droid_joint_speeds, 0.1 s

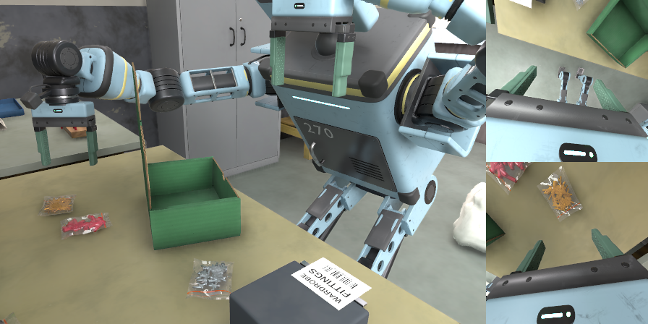R joints 120 22 -51 53 64 -107 -27, 705 -258 853, 8 9 -99, 76 -65 0, 90. L joints 155 36 -77 97 -61 115 -110, 463 180 1046, 0 0 -100, 0 -100 0, 110. Torso joints 232. Base. Camera 905 552 1143, -60 -71 -37, -76 65 0

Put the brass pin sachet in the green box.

[-0.01, 0.03, 0.01, 0.06, 0.01, -0.01, 0.02, 0.18, 0.01, 0.00, 0.01, 0.02, 0.01, 0.00, 0.03, 0.00, 0.000, 0.063, -0.065, 0.11]
